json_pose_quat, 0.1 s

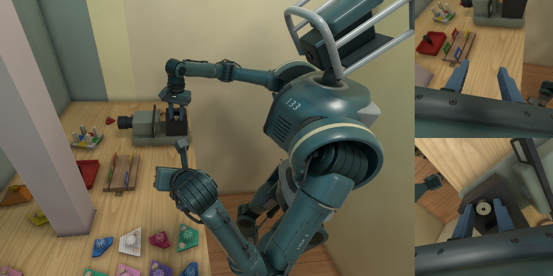R 499 -167 1062, 1 -2 -100, 99 -14 1, 33. L 430 202 1114, 45 -71 -54, -89 -35 -28, 50. Base. Camera 310 608 1547, 5 -80 -60, -99 -12 7
{"right": {"position": [0.499, -0.167, 1.062], "rotation": [0.008, 0.754, 0.657, -0.002], "gripper": 0.033}, "left": {"position": [0.430, 0.202, 1.114], "rotation": [0.155, 0.686, -0.546, 0.455], "gripper": 0.050}, "base": [0.000, 0.000, 0.000]}

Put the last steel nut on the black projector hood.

{"right": {"position": [0.501, -0.171, 1.083], "rotation": [0.008, 0.731, 0.682, -0.002]}, "left": {"position": [0.430, 0.202, 1.115]}}
